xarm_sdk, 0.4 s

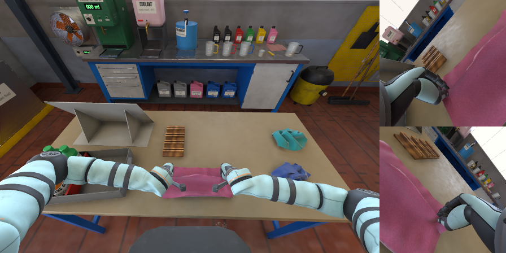R 367 -150 880, -1 -1 -100, 100 0 -1, 0, tips 10 40 101, 18 44 104, 5 48 105. L 369 88 880, -1 1 -100, -100 0 1, 0, tips 11 -39 102, 18 -46 104, 2 -46 104. Base. Head 0 45. Camera 85 0 1504, 69 0 -72, 0 -100 0
right.set_servo_cartesian([367.5, -150.0, 880.1, -179.5, 0.4, 90.1])
right.set_gripper_position(0)
right.move_thumb(10.2, 40.2, 101.3)
right.move_index(17.8, 43.9, 104.1)
right.move_middle(5.1, 48.2, 104.8)
left.set_servo_cartesian([369.0, 87.8, 880.4, 179.4, 0.4, -90.3])
left.set_gripper_position(0)
left.move_thumb(11.4, -38.8, 101.6)
left.move_index(18.3, -46.4, 104.4)
left.move_middle(2.0, -46.1, 104.2)
base.move(0.0, 0.0, 0.0)
head.move(0.1, 45.0)

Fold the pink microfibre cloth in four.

right.set_servo_cartesian([371.6, -150.6, 876.4, -179.7, 0.4, 90.1])
right.move_thumb(17.1, 66.4, 84.0)
right.move_index(16.4, 24.0, 92.9)
right.move_middle(4.1, 36.2, 98.4)
left.set_servo_cartesian([373.6, 88.6, 877.0, 180.1, 0.4, -90.2])
left.set_gripper_position(2)
left.move_thumb(17.3, -65.9, 84.3)
left.move_index(16.1, -25.1, 92.7)
left.move_middle(4.4, -35.7, 99.0)
base.move(0.0, 0.1, 0.0)
